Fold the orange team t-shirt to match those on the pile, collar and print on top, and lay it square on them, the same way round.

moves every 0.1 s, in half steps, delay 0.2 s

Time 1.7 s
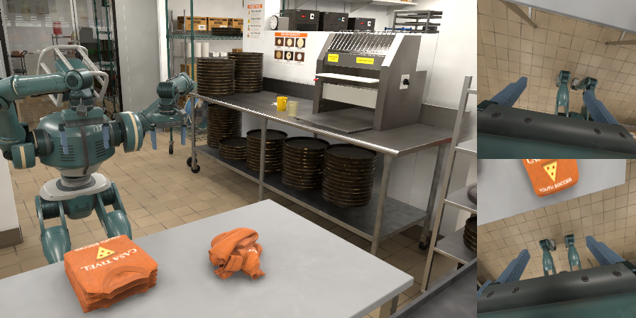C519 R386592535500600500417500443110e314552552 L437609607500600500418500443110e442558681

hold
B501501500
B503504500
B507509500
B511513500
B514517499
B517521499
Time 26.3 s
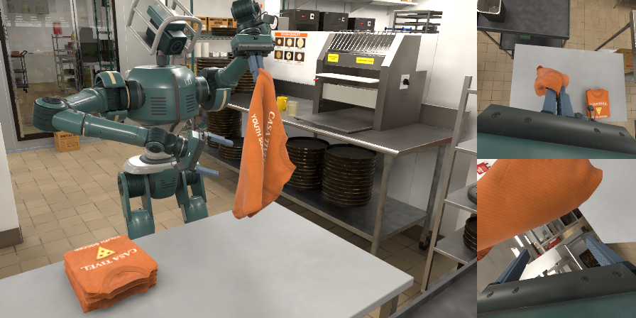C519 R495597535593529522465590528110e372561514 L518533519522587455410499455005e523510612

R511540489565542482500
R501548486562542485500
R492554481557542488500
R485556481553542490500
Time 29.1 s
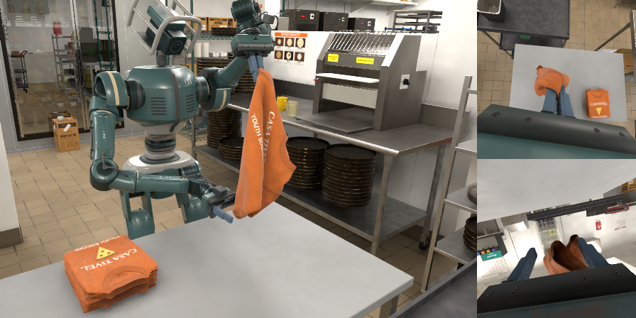C519 R509635514571517432569500572080e398611534 L518533519522587455410499455005e523510612

hold
hold
hold
hold
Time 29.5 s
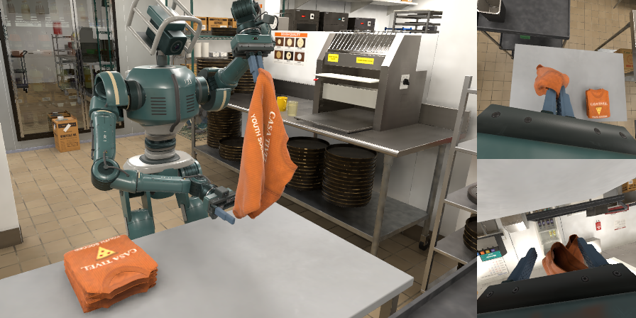C519 R510635514571517432569500573080e399611534 L517533519522587455410499455005e523510612

hold
hold
hold
hold
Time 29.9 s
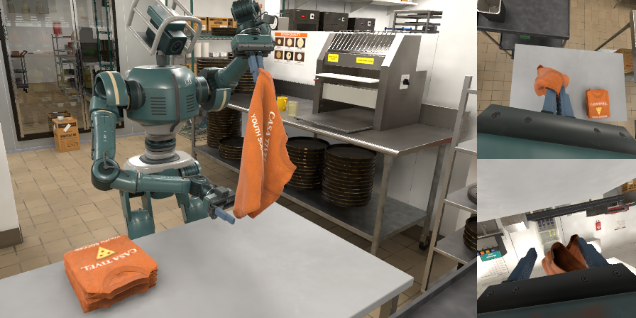C519 R510635514571517432569500573080e399611534 L518533519522587455410499455005e523510612

hold
hold
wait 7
R496496505500500500480
R491492508500500500460
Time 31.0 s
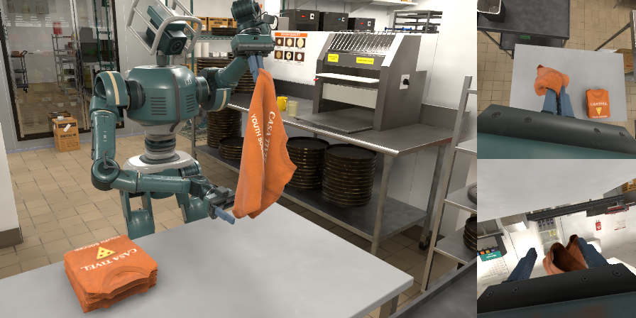C519 R510635514571517432569500573080e399611534 L518533519522587455410499455005e523510612

R492494507500500500460
R498498503500500500460
R500500500500500500460
R500500500500500500460
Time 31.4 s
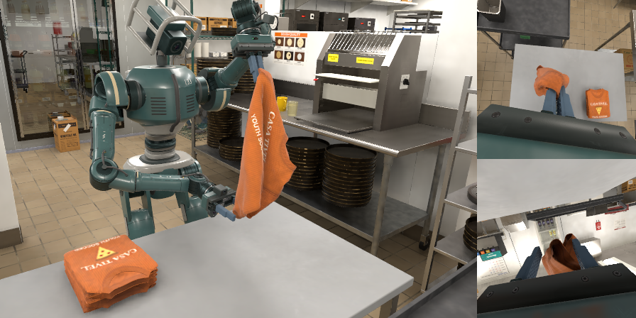C519 R509634515571517432569500573056e398611534 L517533519522587455410499455005e523510612

R500500500500500500490
R500500500500500500490
R500500500500500500490
R500500500500500500490
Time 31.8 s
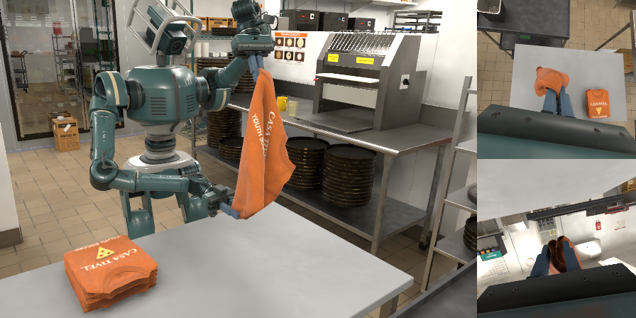C519 R509634515571517432569500572029e398611534 L518533519522587455410499455005e523510612

R500500500500500500492
R500500500500500500493
hold
hold
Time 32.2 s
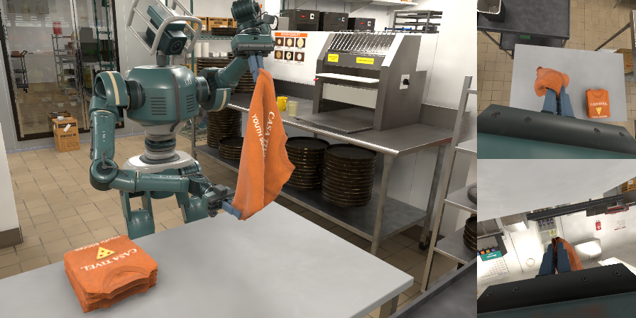C519 R509634515571517432569500572006e398611534 L518533519522587455410499455005e523510612

hold
hold
hold
hold
hold
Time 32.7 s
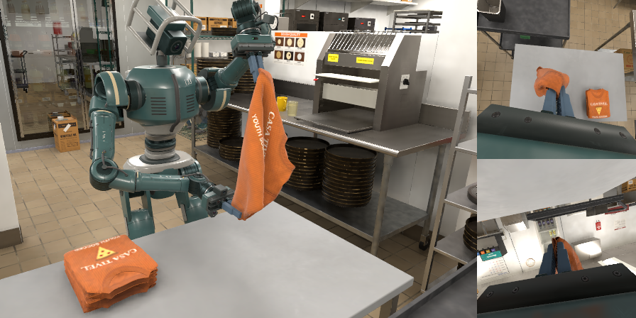C519 R509634515571517432569500572006e398611534 L518533519522587455410499455005e523510612

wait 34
R496492499500486500500 L511504509498502499500
R491482498500474500500 L524508518498506499500
R487478497500468500500 L529510522498508499500
R488478499500466500500 L526510522498508499500
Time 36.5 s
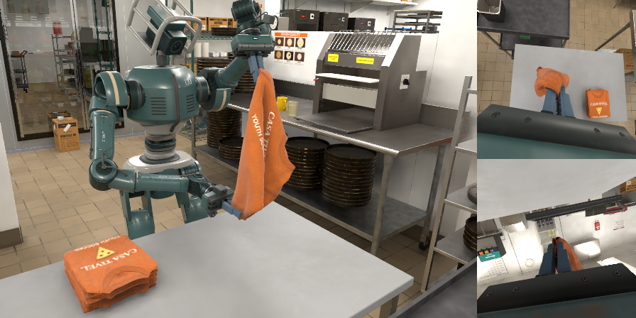C519 R508634515574517435566500575006e396610533 L518533519522586455410500456005e524510613

R487478497500466500500 L526510522498508499500
R486478499500466500500 L526510522498508499500
R487478500500468500500 L527510521498508499500
R487478500500468500500 L527512521497508500500
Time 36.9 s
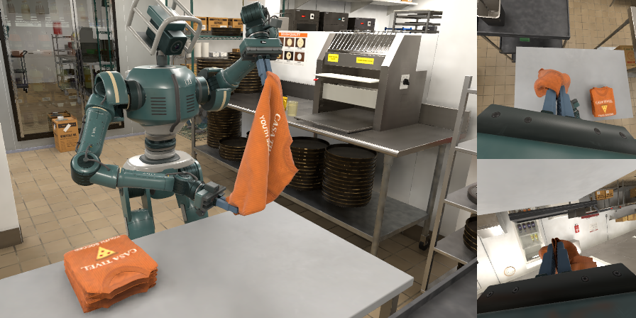C519 R506629514587517454546500589006e385603526 L524535524520586452408500461005e531512619

R484472501500466500500 L529520522497508500500e529514538
R480466500500464500500 L529530525496508502500e531518542
R480464500500464500500 L530534526496508502500
R479466501500464500500 L532534524496506502500
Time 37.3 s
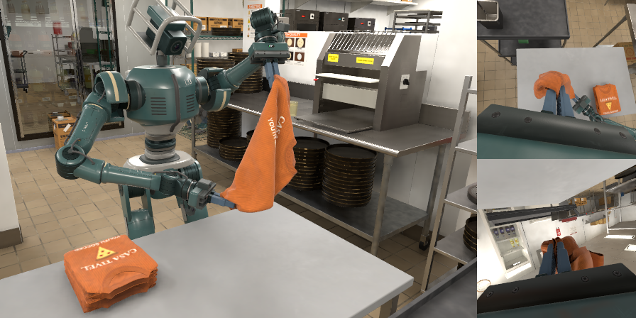C519 R503624514596517477524501597006e377596522 L530539529517585450406500467005e537515626

R479466501502464501500 L530534523496506502500
R477468500500464500500 L530534526496508502500
R476466502500464500500 L530534526496508502500
R476466502500466503500 L530536523495506504500
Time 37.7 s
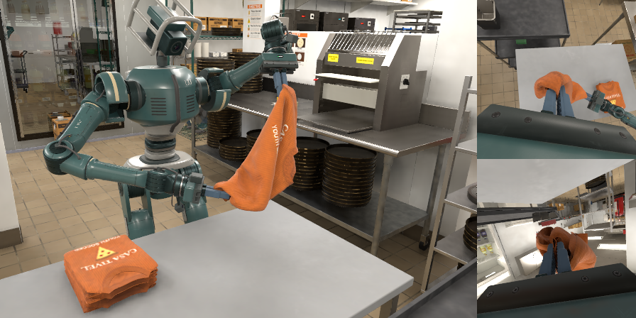C519 R498616514598517503497500600006e370593522 L537546534513583446404497472005e544520634

R482454501497472510500 L524544521496504505500
R486448502491478521500 L518552519496504505500e519528535
R486442499489482527500 L515556519495502506500
R484442498489484527500 L514556518497502508500
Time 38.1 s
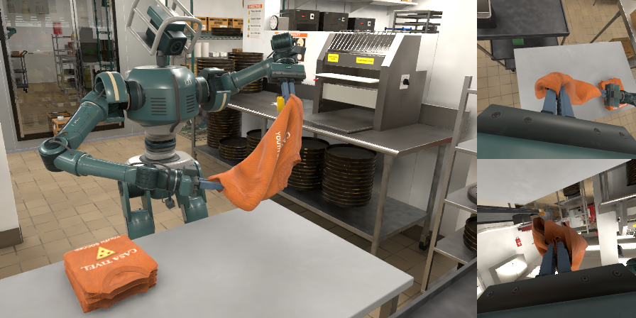C519 R493608514594520526474500596006e369589520 L543554539509582443403494477005e550527642

R484444498489484527500 L515558517497502508500
R484444498489482527500 L515558517497502508500
R484442498489482527500 L514558518495502506500
R486442499488484529500 L512556517495502506500
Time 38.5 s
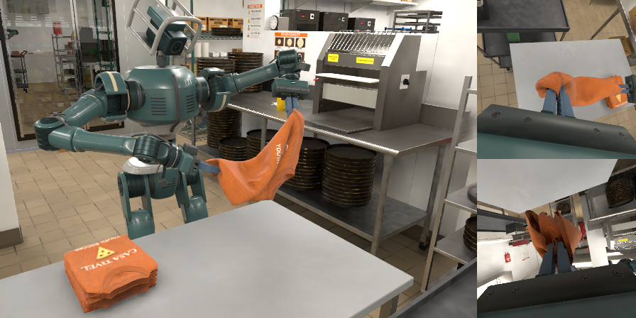C519 R490596514585541535461502592006e371571515 L546566543504580441403489479005e553534649

R491448498480490525500 L501552508497502510500e507522518
R497452498473498522500 L492548501499500512500
R500454497470502520500 L487546497499498512500
R498454496470502520500 L485546496499498512500
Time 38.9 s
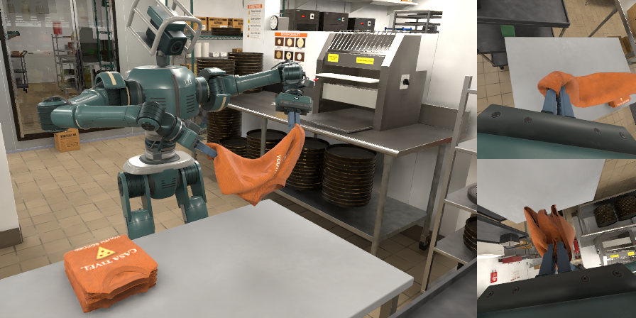C519 R487584514570560538451503587006e376558513 L548579546499579438403483480005e556541654

R499452494470502520500 L486546495499498512500
R499450494469502521500 L486546495499498512500
R499450494469504521500 L487546497499498512500
R499450494470504520500 L487544497499498512500
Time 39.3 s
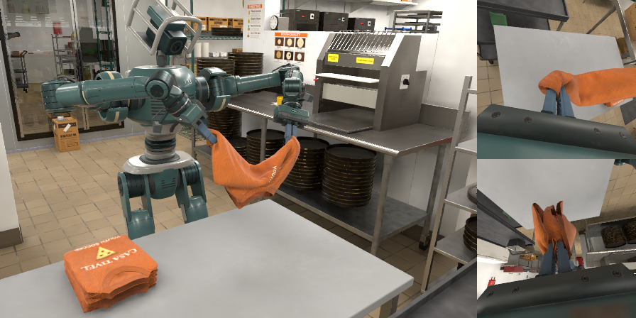C519 R487574513561577521451515586006e380545514 L545588545493578438406475479005e557545654

R502452497469504517500 L480540493499498512500e502512491
R506454499469506517500 L474536488497498513500e501510486
R508454499471508515500 L471534485497498513500e501510486
R510454500469508514500 L471534485497498513500
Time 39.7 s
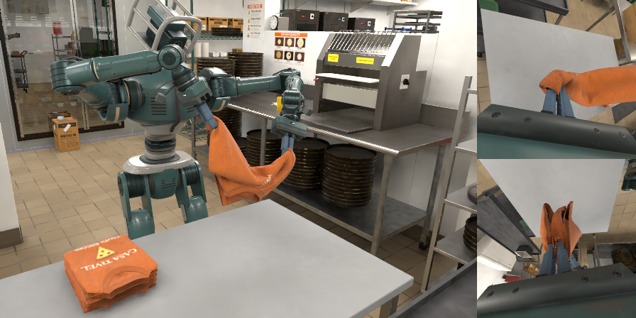C519 R487564512549587500451527582006e386532518 L542598543487576437408467478005e557548652

R509454502469508514500 L473534486497500513500
R509452502469508514500 L473534486497500513500
R509452502469508514500 L473532486497498513500
R507454500472506514500 L473530486497498513500
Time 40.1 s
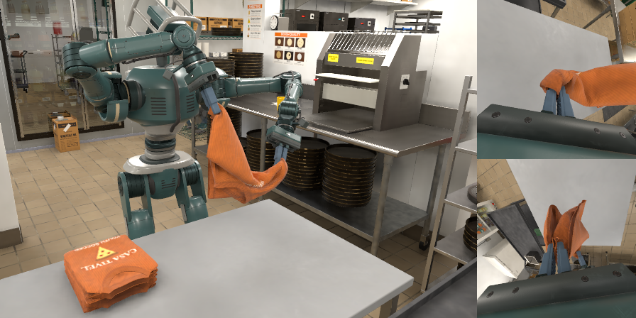C519 R488554512538590477452540578006e394521523 L536605540481574435412458478005e557551649

R504470501483504509500 L483520492
L495506496498500503500
hold
L500500500
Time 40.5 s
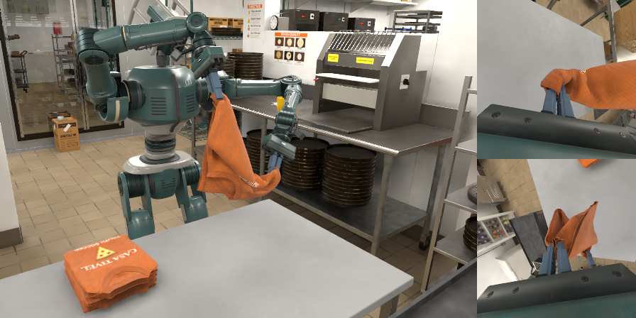C519 R490545512529587459451550571006e400513530 L531611538475571434416450478005e557555646

hold
R500500500
hold
hold
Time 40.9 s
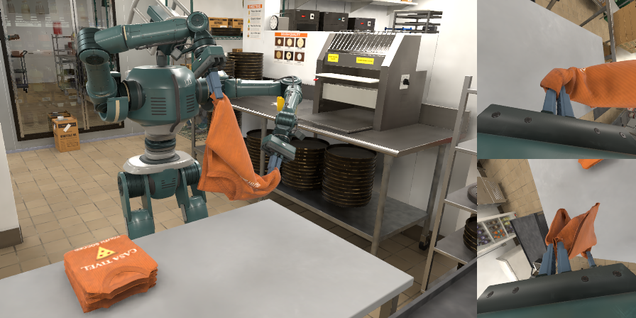C519 R490545512529587459451550571006e401513530 L531611538475571434416450478005e557555646

hold
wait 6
L500500500500500500510
L500500500500500500509
hold
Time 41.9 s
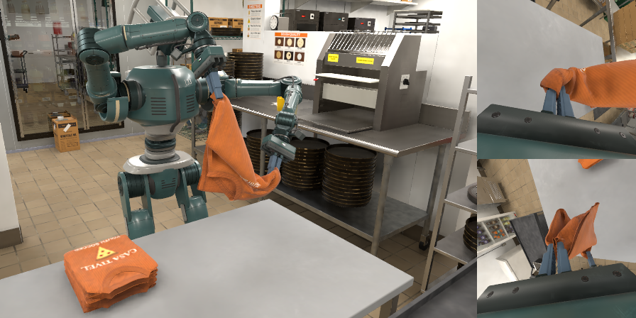C519 R490545512529587459451550571006e401513530 L531611538475571434416450478006e557555646

hold
L500500500500500500514
hold
hold
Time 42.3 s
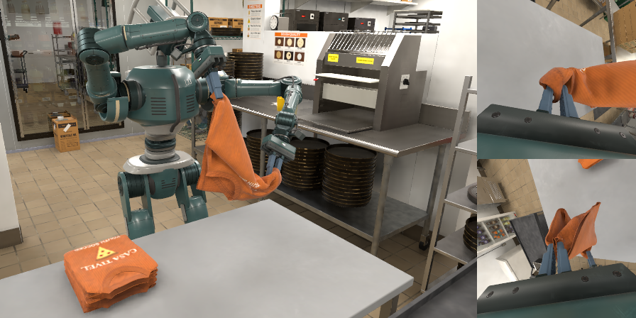C519 R490545512529587459451550571006e401513530 L531611538475571434416450478014e557555646

hold
L500500500500500500514
hold
hold
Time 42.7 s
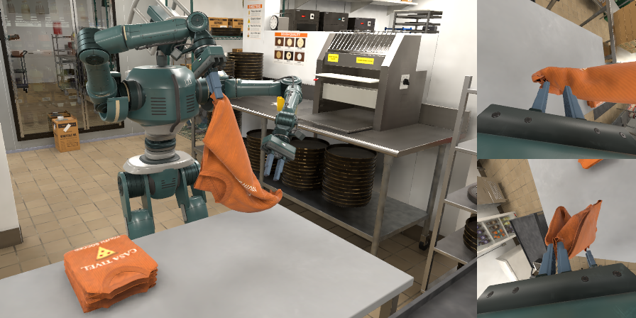C519 R490545512529587459451550571006e401513530 L531611538475571434416450478032e557555646

hold
L500500500500500500514
hold
hold
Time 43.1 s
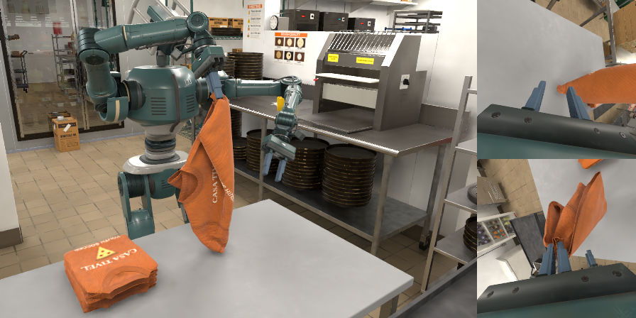C519 R490545512529587459451550571006e401513530 L531612538475571434416450478046e557555646

hold
L500500500500500500514
hold
hold
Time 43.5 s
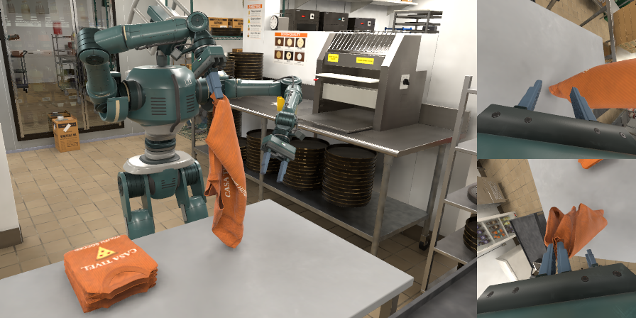C519 R490545512529587459451550571006e401513530 L531612538475571434416450478060e557555646

hold
L501496506497502498507
L504486521489508494500
L508478532482512491507
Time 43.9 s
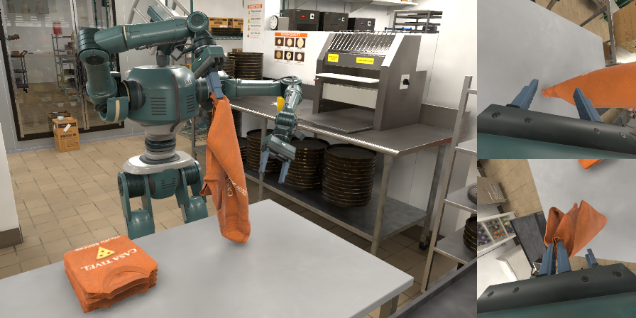C519 R490545512529587459451550571006e401513530 L531611538475571434416450478074e557555646

L511478539479514489500
L511478539479516489506
L509478537480516490500
L506484535480514487500
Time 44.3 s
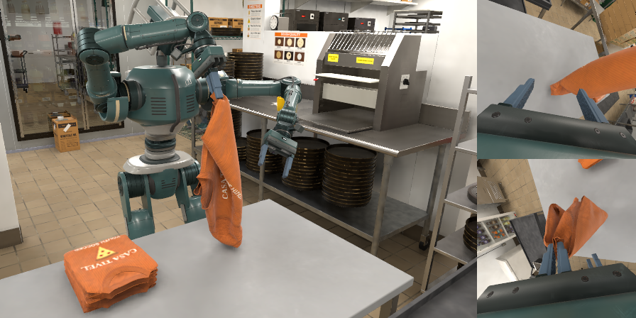C519 R490545512529587459451550571006e401513530 L532607545474563427411455492088e558557656

L497500530477510484500
L490512525475508483500
L488518526476508482500
L488518526476508482500
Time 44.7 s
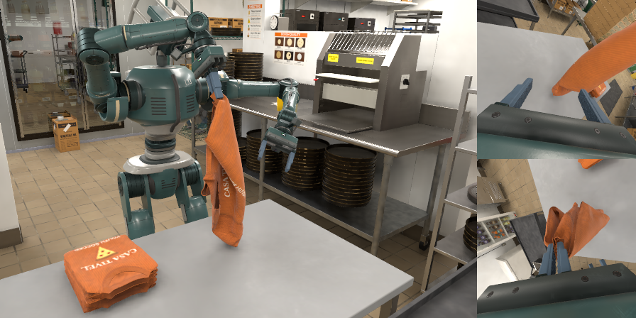C519 R490545512529587459451550571006e401513530 L533605552473553420407464507090e557560667

L485518526475508480500
L487516523475508483500
L491512518481506488500
L492508514487504490500
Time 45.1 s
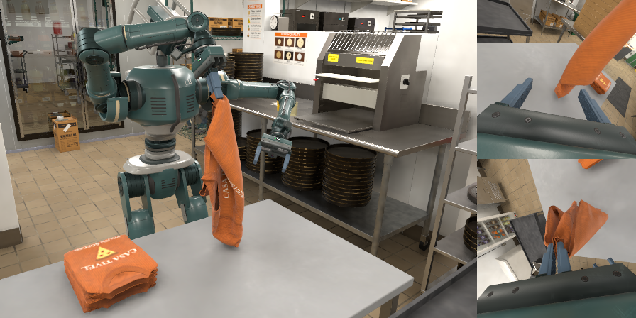C519 R490545512529587459451550571006e401513530 L530609557475541413404480518090e555563675

L491508511487504490500
L493508512487504490500
L493510512489504491500
L493508512489504491500
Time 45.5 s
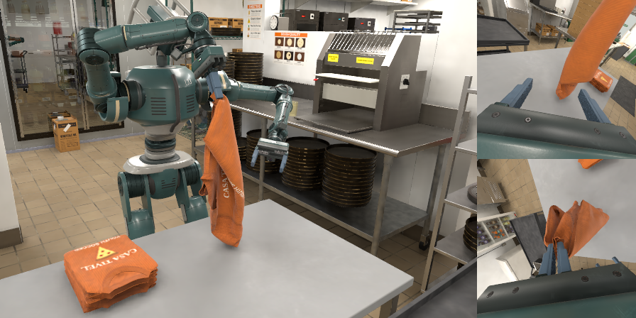C519 R490545512529587459451550571006e401513530 L528611560475534409403489523090e553569680

L491508511489504491500
L494508511489504491500
L498506509492502494500
hold
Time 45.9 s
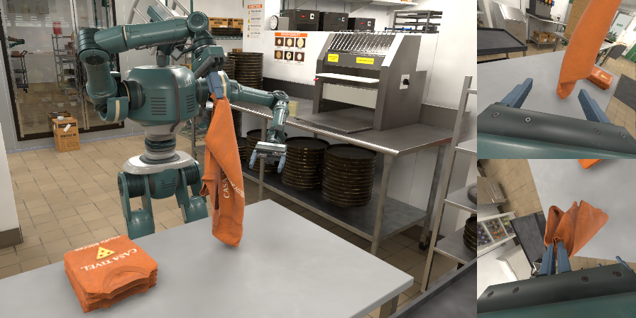C519 R490545512529587459451550571006e401513530 L527613562474528408404497526090e549576685

L500500500498500499500
L500498500
hold
hold
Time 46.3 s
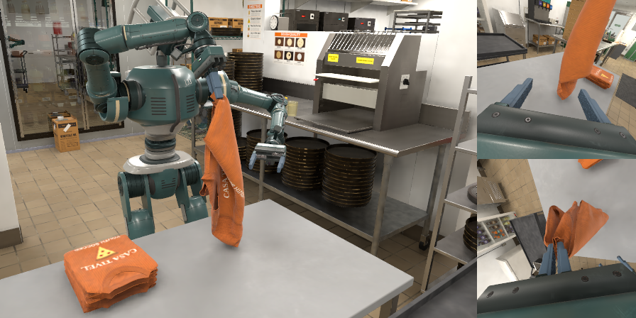C519 R490545512529587459451550571006e401513530 L527613563474526407404500527090e547580687

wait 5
R501498498505514496500
R500498497510526493500
R500498497513532490500
R498496496513532490500
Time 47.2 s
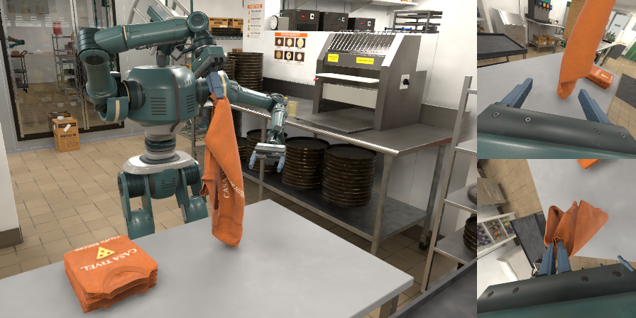C519 R490545512528587459454549574006e401513530 L527613563474526407404500527090e547580687

R500496497513532490500e508492509
R500496497515532491500
R500496497513530490500
R500496497513530490500
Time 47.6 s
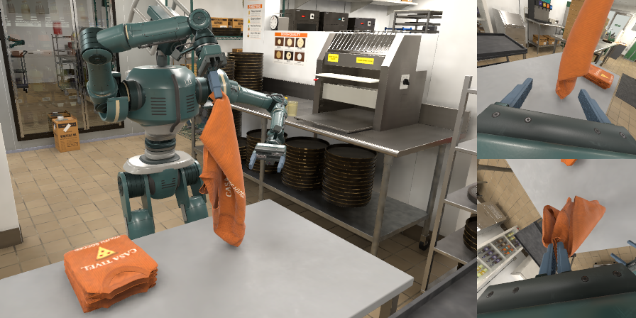C519 R490545511525589462477544587006e403512531 L527613563474526407404500527090e547580687

R500498497515532491500
R500498497515532491500
R501496496513532490500
R500496497512532491500
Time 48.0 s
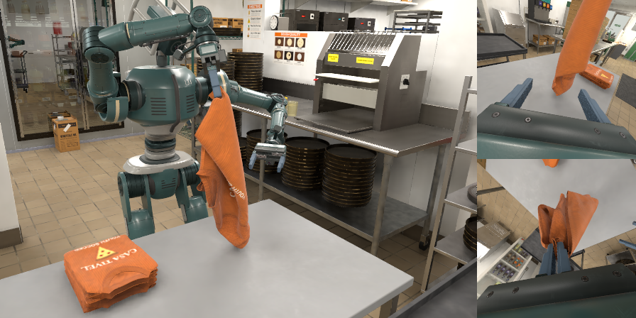C519 R490544510523591466500535594006e404512532 L527613563474526407404500527090e547580687

R500496497510532490500
R501498496510532490500
R501498496509532489500
R500498497507532490500
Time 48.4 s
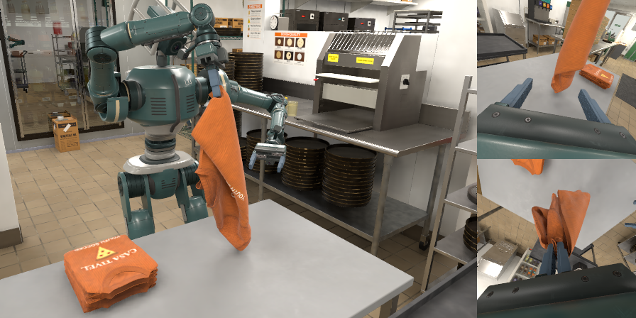C519 R490543510521593469525526593006e406512532 L527613563474526407404500527090e547580687

R500496497507532490500
R501496496509532492500
R501498496507532490500
R501500496507534490500
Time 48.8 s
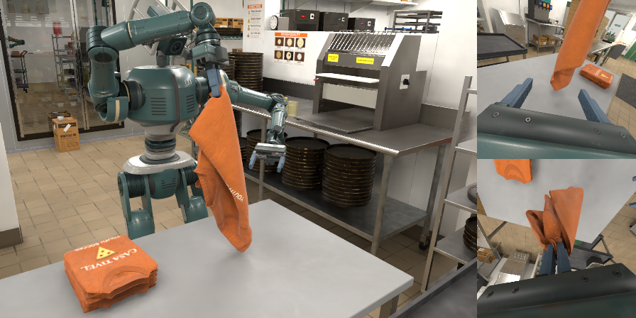C519 R490543509521593470548517586006e406512533 L527613563474526407404500527090e547580687

R499498494509534489500
R500496497509532489500
R500498497507532490500
R501498496507530490500
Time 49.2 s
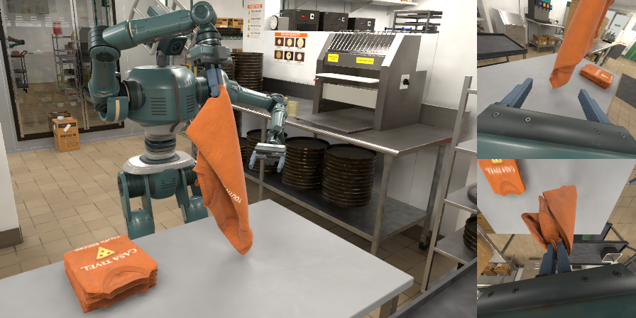C519 R490542508520593470569508572006e407512533 L527613563474526407404500527090e547580687

R500498497505518494500
hold
R500500500
R500500500500500500500
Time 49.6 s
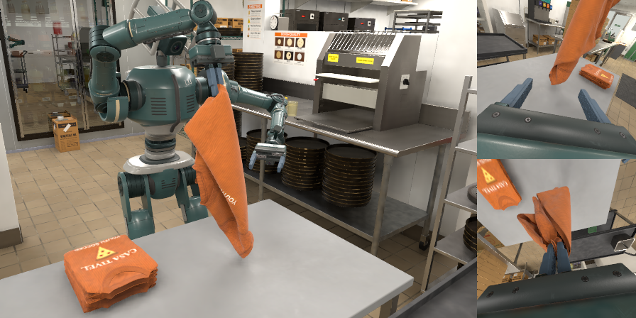C519 R490542507520594471582500557006e407511534 L527613563474526407404500527090e547580687

hold
R500500500
hold
hold
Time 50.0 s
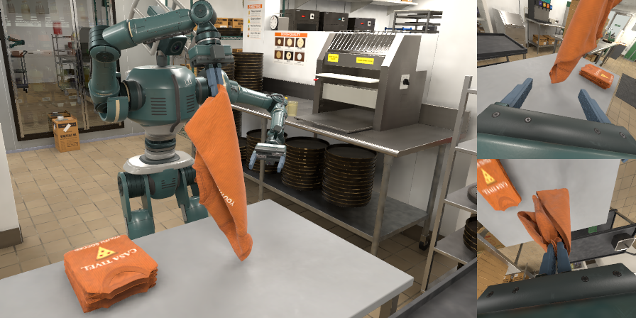C519 R490542507520594471582500557006e407511534 L527613563474526407404500527090e547580687

hold
hold
hold
hold
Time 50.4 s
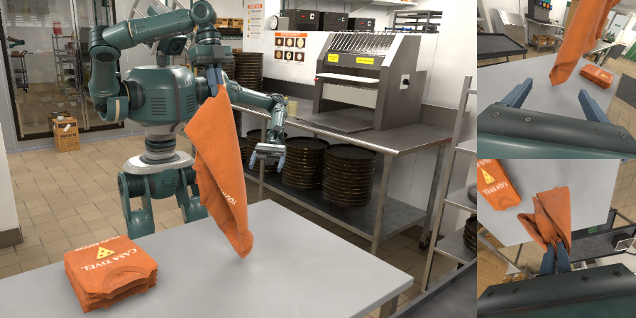C519 R490542507520594471582500557006e407512534 L527613563474526407404500527090e547580687

hold
hold
hold
hold
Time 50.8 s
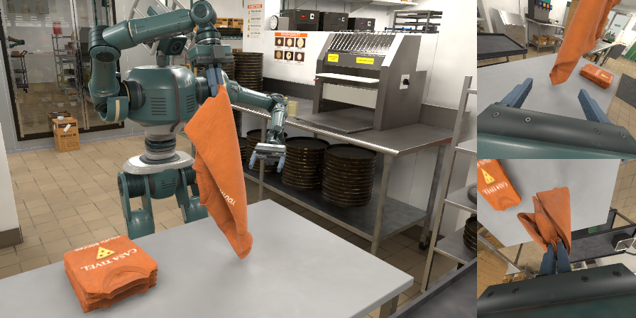C519 R490542507520594471582500557006e407512534 L527613563474526407404500527090e547580687

hold
hold
hold
hold
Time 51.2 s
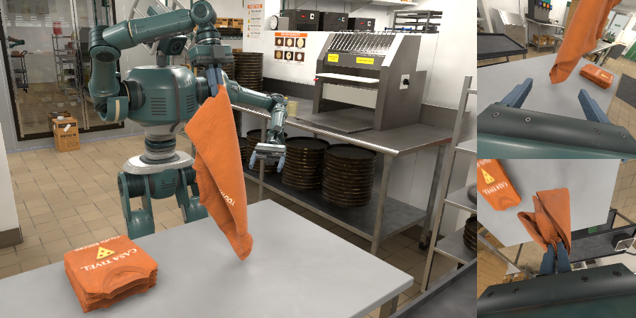C519 R490542507520594471582500557006e407512534 L527613563474526407404500527090e547580687

hold
hold
hold
hold
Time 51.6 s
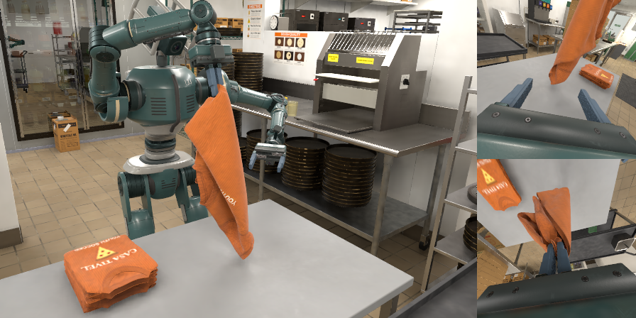C519 R490542507520594471582500557006e407511534 L527613563474526407404500527090e547580687

hold
hold
hold
hold
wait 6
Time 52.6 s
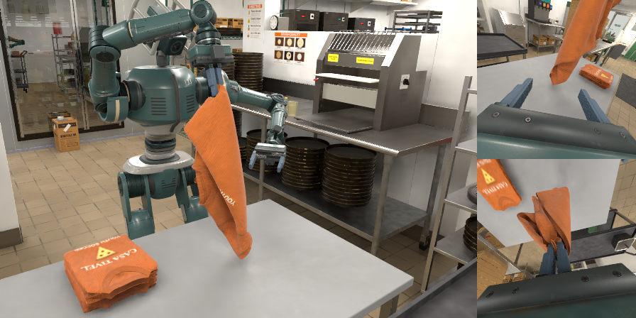C519 R490542507520594471582500557006e407511534 L527613563474526407404500527090e547580687

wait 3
R503500500502514497500e504494508 L496500499500498500500
R506500499506526492500 L491498498497496500496
R507498500506530489500 L488496499
R506498499506530489500 L487496500498498499496
